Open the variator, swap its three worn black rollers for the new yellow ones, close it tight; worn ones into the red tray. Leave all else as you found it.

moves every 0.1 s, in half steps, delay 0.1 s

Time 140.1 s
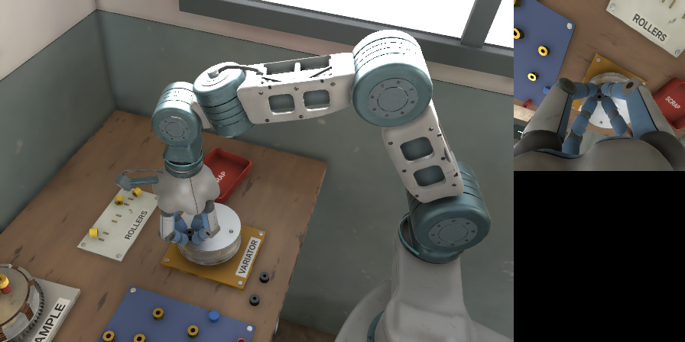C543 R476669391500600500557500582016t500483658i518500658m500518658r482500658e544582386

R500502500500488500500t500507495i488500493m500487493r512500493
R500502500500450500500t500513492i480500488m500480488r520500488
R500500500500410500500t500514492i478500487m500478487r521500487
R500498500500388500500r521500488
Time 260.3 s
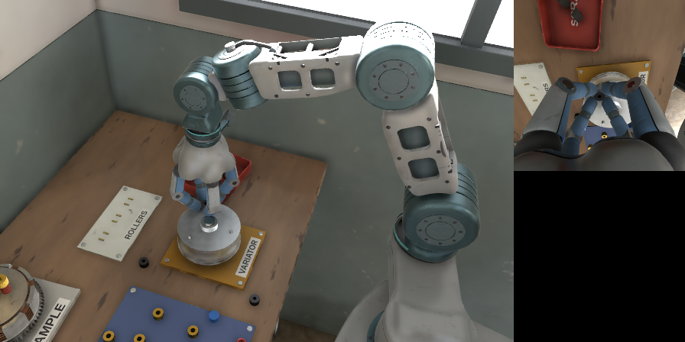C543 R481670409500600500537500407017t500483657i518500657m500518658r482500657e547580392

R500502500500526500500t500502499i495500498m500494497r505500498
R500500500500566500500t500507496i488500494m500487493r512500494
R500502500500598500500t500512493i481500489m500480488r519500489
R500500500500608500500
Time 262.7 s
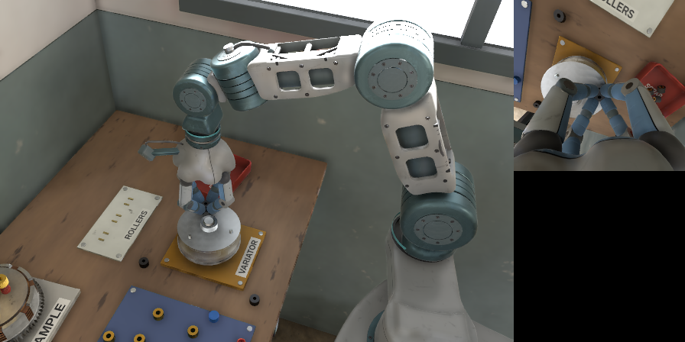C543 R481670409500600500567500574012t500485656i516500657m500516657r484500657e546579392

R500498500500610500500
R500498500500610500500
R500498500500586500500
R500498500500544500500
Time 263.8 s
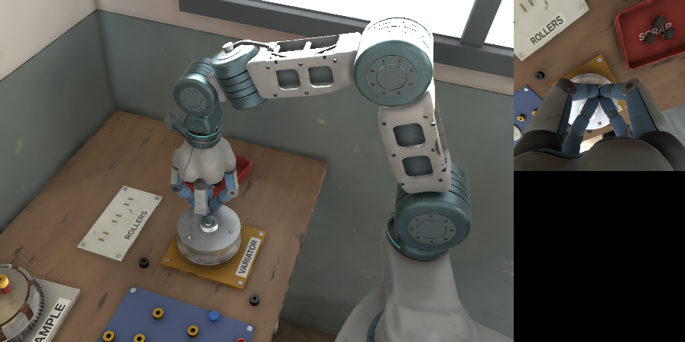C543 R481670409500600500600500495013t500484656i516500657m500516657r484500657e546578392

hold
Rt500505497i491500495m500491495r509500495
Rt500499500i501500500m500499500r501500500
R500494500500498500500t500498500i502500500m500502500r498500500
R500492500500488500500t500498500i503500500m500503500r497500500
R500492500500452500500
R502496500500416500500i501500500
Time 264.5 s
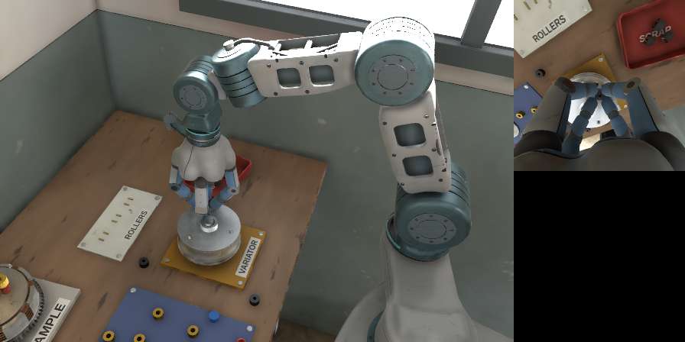C543 R481669409500600500600500503017t500482656i518500657m500519657r482500657e546578392

R502498500500396500500t500498500i501500500m500501500r498500500e506506500
R502498500500392500500t500498501i502500500m500502500
R500498500500390500500t500498501
R498498500500390500500
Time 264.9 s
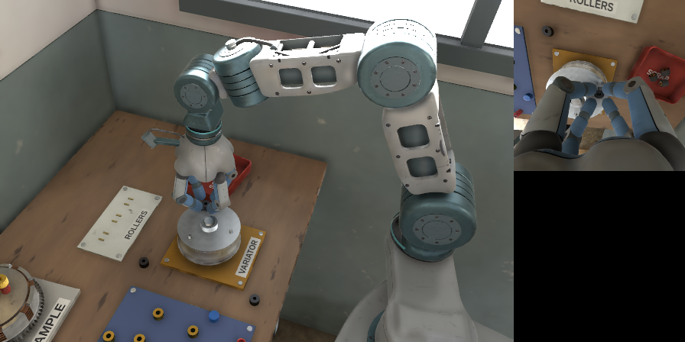C543 R481668409500600500572500569021t500480657i520500657m500520657r480500657e547579392

R500500500500390500500r499500501
R502500500500392500500t500499500
R500500500500392500500
R498500500500390500500
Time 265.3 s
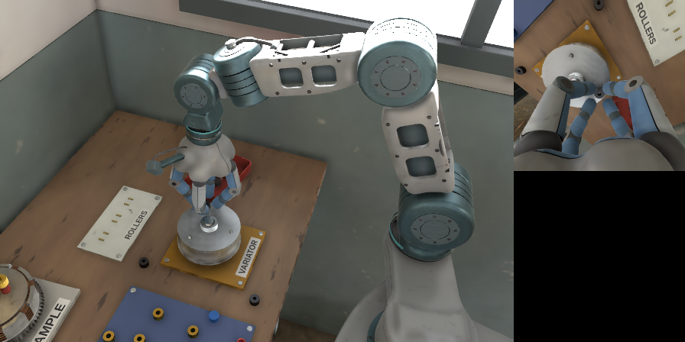C543 R481668409500600500502500600023t500479657i521500657m500521657r479500658e547579392

R500500500500390500500e504504500
R500500500500392500500
R502500500500392500500
R500500500500390500500
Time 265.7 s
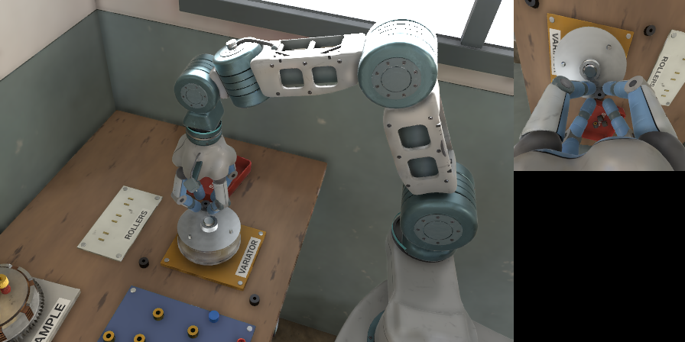C543 R481668409500600500424500565023t500479657i521500657m500521657r479500658e547579392

R500500500500390500500
R500500500500392500500
R500500500500392500500
R500500500502390500500e498506500
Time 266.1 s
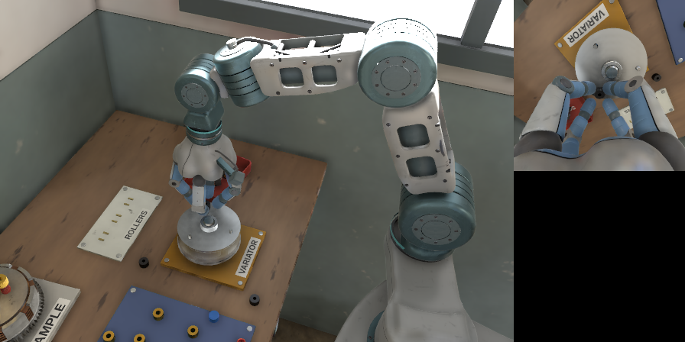C543 R481668409500600499400500493023t500479657i521500657m500521657r479500658e547579392

R500500500502390500500
R500500498500392500500
R498500500500392500500
R500500500500390500500
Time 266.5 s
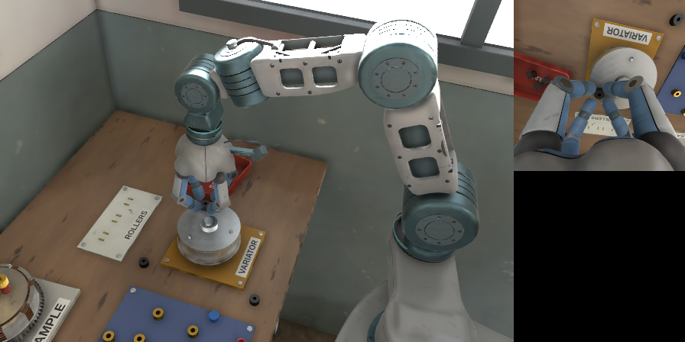C543 R481668409500600500428499431023t500479657i521500657m500521657r479500658e547579392

R500502500502390500500
R500504500502392500500
R500504500500392500500e498508502
R500504500500398500500
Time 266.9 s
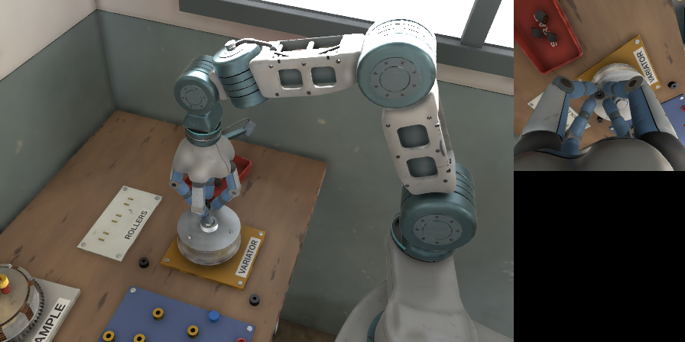C543 R481669409500600500507500400023t500479657i521500657m500521657r479500658e547579392

R502504500500434500500
R500502498500474500500m500501501
R500500500
hold
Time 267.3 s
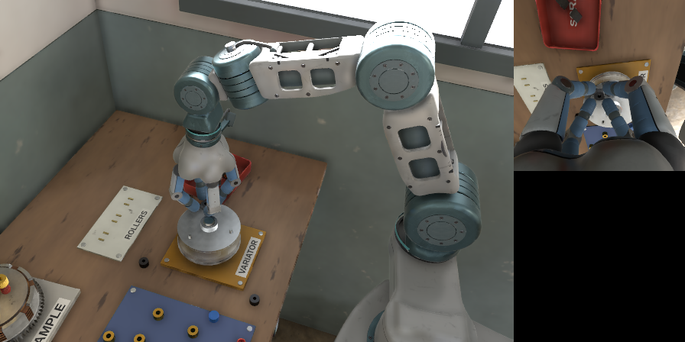C543 R481669409500600500536500407022t500479657i521500657m500520657r479500658e547580392

hold
Rm500502501
hold
R500502498
hold
Rm500503501
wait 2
R500502500t500504501i496500501m500497501r506500500
R500504500502502500500
R500504500502504500500t500505500i496500500m500496500
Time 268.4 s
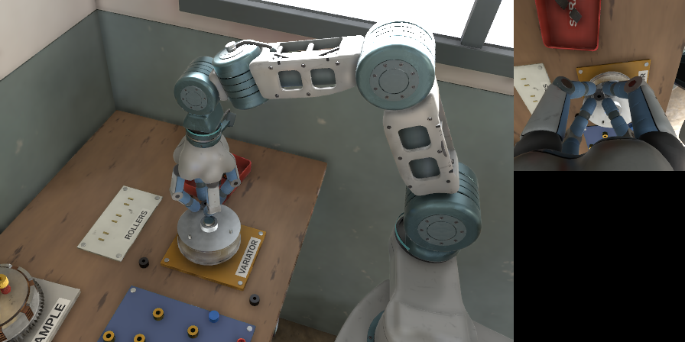C543 R481670409500600500536500407019t500480658i520500657m500519657r481500658e547580392

R500502500500512500500t500502499i499500499m500499499r502500499
R500502500500546500500t500506497i492500496m500492496r509500495
R500502500500584500500t500510494i485500491m500485491r517500490
R500500500500604500500t500513493i480500489m500480489r521500488
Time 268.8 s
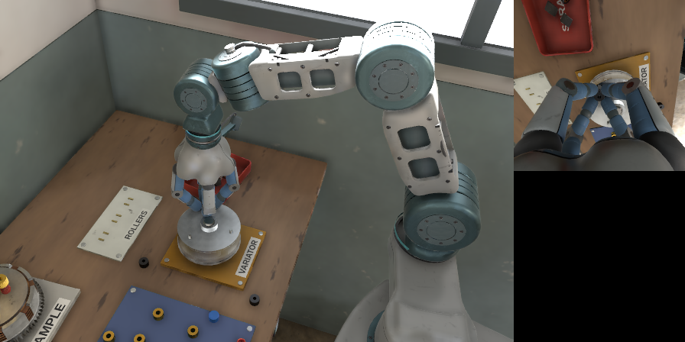C543 R481670409500600500514500401014t500483657i517500657m500516657r484500657e547580392

R500498500500608500500i482500490r520500489
R500498500500610500500m500482490r519500489e502504500
R500498500500610500500
R500498500500610500500
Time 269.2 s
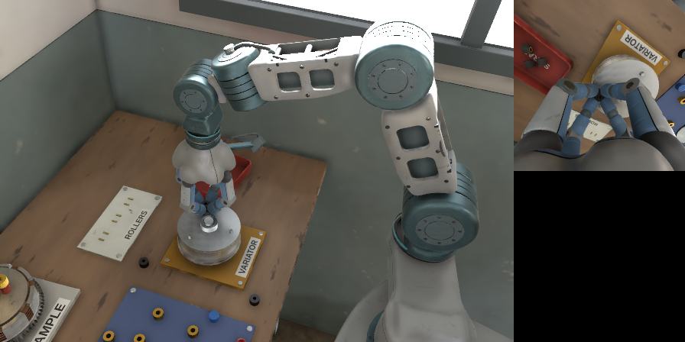C543 R481670409500600500440500420012t500484657i516500656m500515656r485500657e547580392

R500498500500608500500
R500498500500608500500
R500498500500608500500
R500498500500610500500
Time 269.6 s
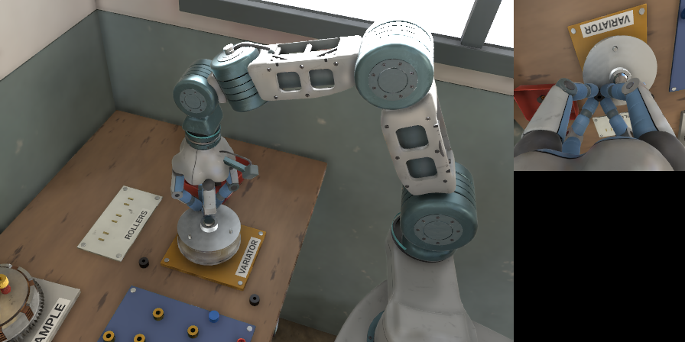C543 R481670409500600500401500485012t500484657i516500656m500515656r485500657e546580392

R500498500500610502500e506504500
R500498500500610502500
R500498500500608500500
R500498500498608500500
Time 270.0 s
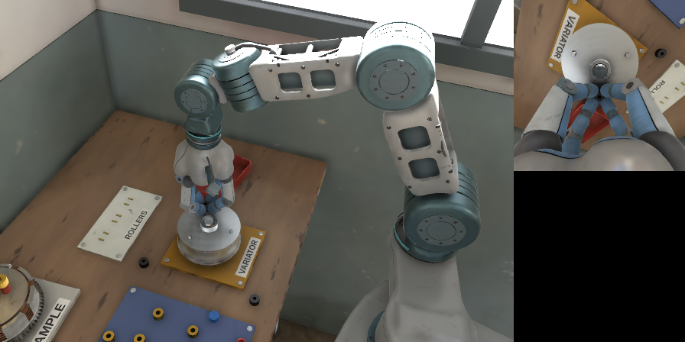C543 R481670409500600500426500567012t500484657i516500656m500515656r485500657e546580392

R500498500500608502500
R500498500500610502500
R500498500500610500500
R500498500500610500500
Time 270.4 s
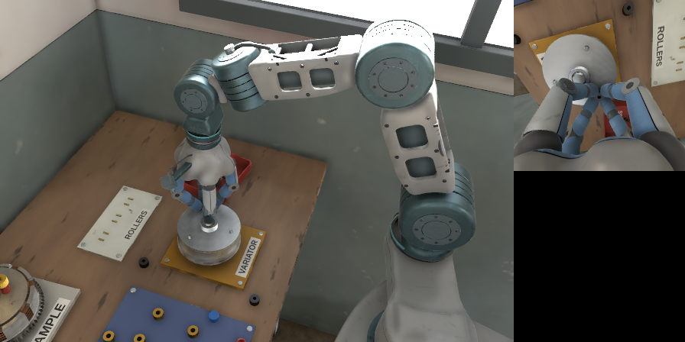C543 R481670409500600500485500599012t500484657i516500656m500515656r485500657e546579392

R500498500500608500500e502504500
R500498500500608500500
R500498500500610502500
R500498500500610502500
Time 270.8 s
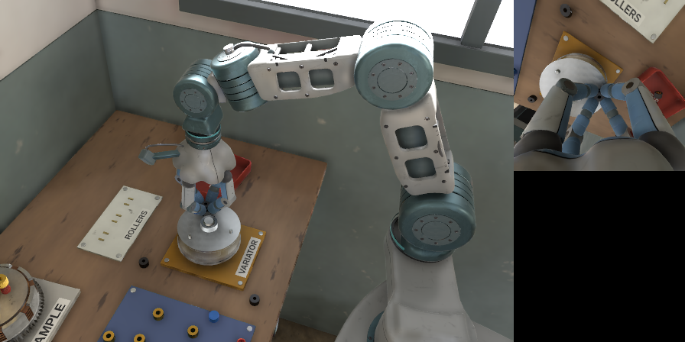C543 R481670409501600500559500581012t500484657i516500656m500515656r485500657e546580392

R500498500500608500500
R500498500500608500500
R500498500500602500500
R500498500500566500500
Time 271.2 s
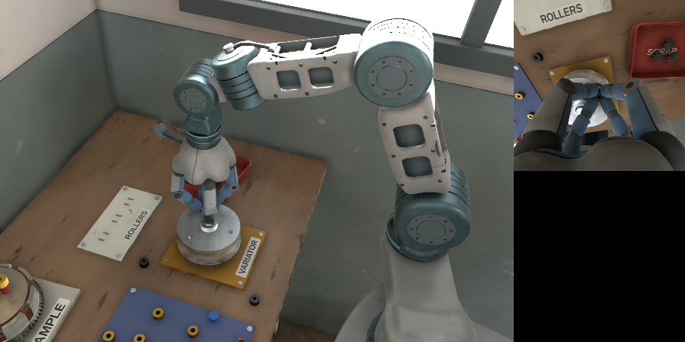C543 R481670409500600500599500516012t500484657i516500656m500515656r485500657e546579392

R500498500500526500500
Rt500509495i486500493m500485492r516500491
Rt500507496i489500494m500488493r513500493
hold
hold
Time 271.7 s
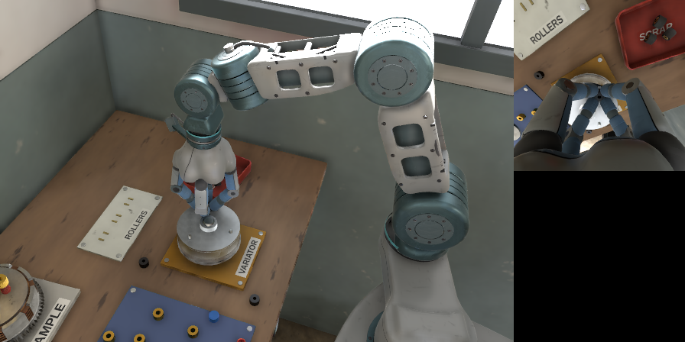C543 R481670409500600500600500496013t500484656i516500656m500516656r485500657e546578392

hold
R500496500
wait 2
Rt500504498i494500497m500494497r507500497
R500494500500498500500t500499500i501500500m500499500r501500500
Rt500498500i502500500m500502500r498500500
R500492500500490500500t500498500i502500500m500502500r498500500
R500492500500454500500r499500499
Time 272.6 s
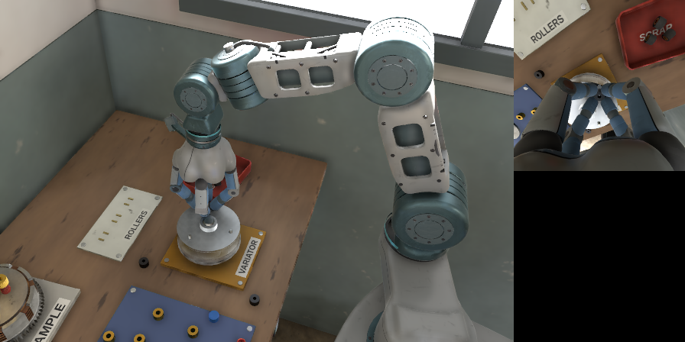C543 R481670409500600500600500497016t500482657i518500657m500517657r483500658e546578392

R500494500500416500500e506504500
R500496500500396500500t500499500i501500500m500501500r498500500
R502498500500392500500t500498500i502500500m500502500r497500500
R500498500500390500500t500498501i502500501m500502501
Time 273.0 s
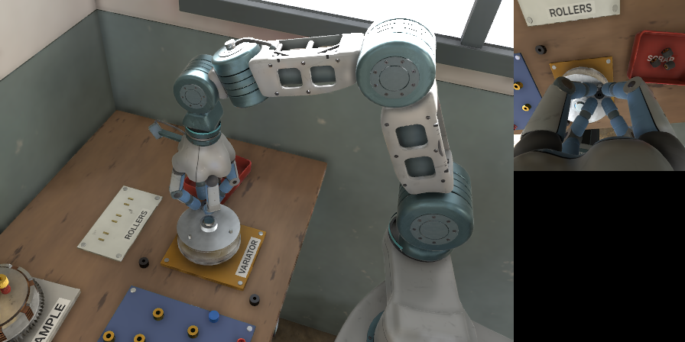C543 R481668409500600500589500545018t500481657i519500657m500518657r482500657e547579392

R500500500500390500500m500502501
R500500500500392500500
R500500500500392500500
R500500500500392500500m500501500e504504500
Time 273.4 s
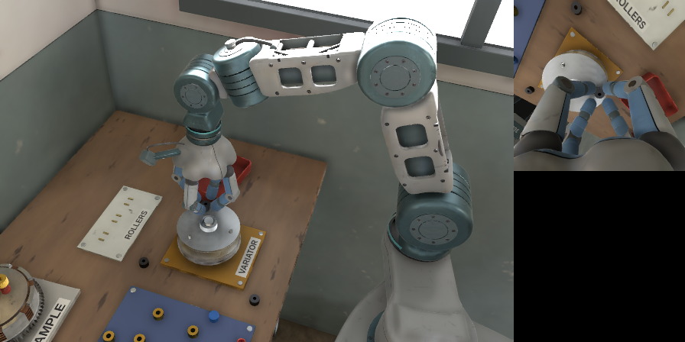C543 R481668409500600500531500595022t500479658i521500657m500520657r479500657e547578392

R500500500500392500500
R500500502500392500500
R500500500500392500500
R500500500500392500500
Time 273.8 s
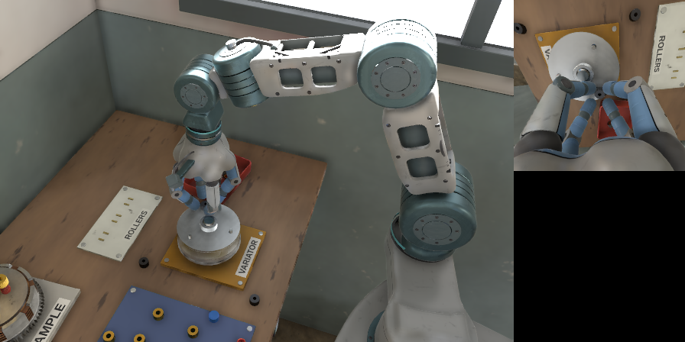C543 R481668409500600500455500589023t500479658i521500658m500521657r479500657e547579392

R500498500500392500500
R500500500500392500500
R500500500500390500500e504504500
R500500500500390500500
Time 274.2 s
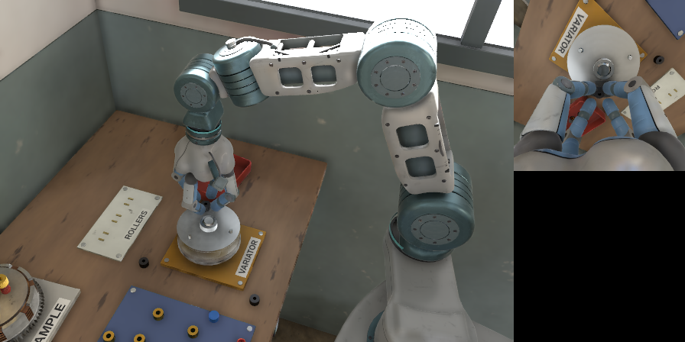C543 R481668409500600500405500532023t500479658i521500658m500521657r479500657e547579392

R500500500500392500500
R498500500502392500500
R500500500502392500500
R500500498500392500500
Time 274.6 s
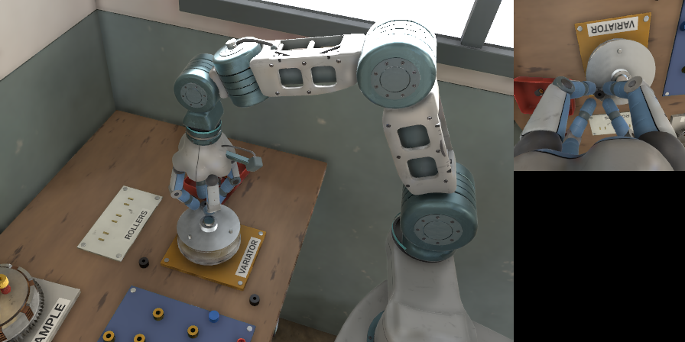C543 R481668409500600500410500456023t500479658i521500658m500521657r479500657e547579392

R500502500500392500500
R500504500500392500500e504506500
R500504500500392500500
R500504500500392500500
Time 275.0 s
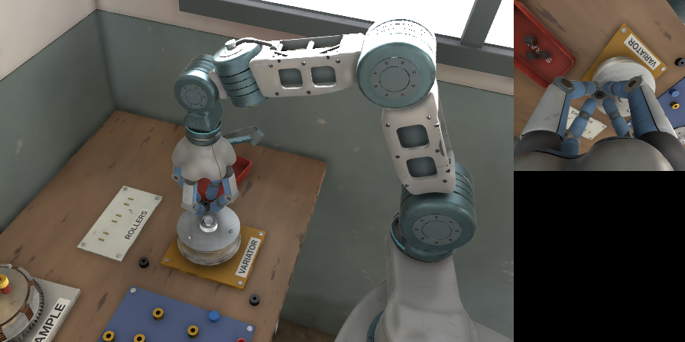C543 R481669409500600500467500406023t500479658i521500658m500521657r479500657e547579392

R500504500502398500500
R502504500502434500500
R502502498500474500500
Rm500502501
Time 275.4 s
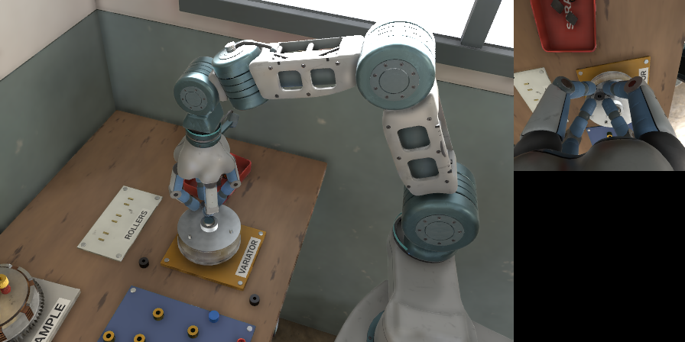C543 R481669409500600500532500405022t500479658i521500658m500520657r479500657e547580392

R500500500
Rm500503502
Rt500505500i495500500m500497501r504500501
R500502500500502500500
R500504500500504500500t500505500i495500500m500496500r504500500
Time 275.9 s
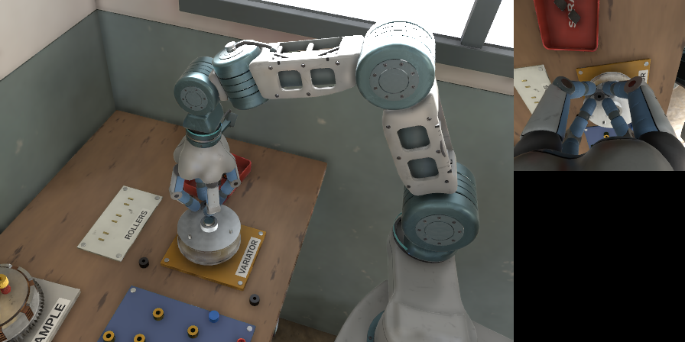C543 R481670409500600500534500406021t500480658i520500658m500519657r480500657e547580392

R500502500500504500500t500501499i498500499m500498499r502500499
R500502500500526500500t500505497i492500496m500492496r508500496
R500502500500566500500t500509495i486500492m500485492r515500492
R500500500500598500500t500513493i481500489m500481489r519500489
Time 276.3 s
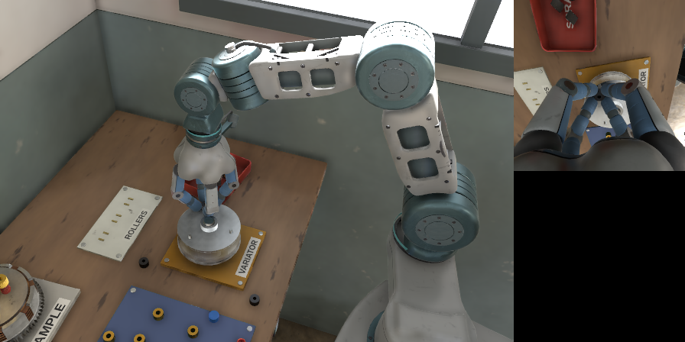C543 R481670409500600500526500404015t500483657i516500657m500517657r482500657e547580392

R500500500500608500500m500481489r519500489e502502500
R500500500500608500500
R500498500500608500500r518500490
R500498500500610500500
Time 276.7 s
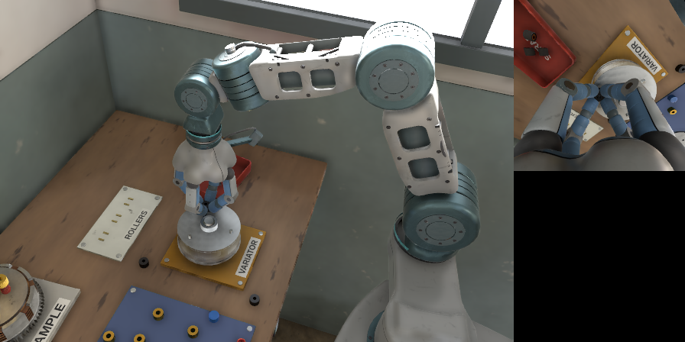C543 R481670409500600500455500410012t500485656i515500656m500516657r484500656e547580392

R500498500500610500500
R500498500500608500500e500502500
R500498500500608500500
R500498500500610500500
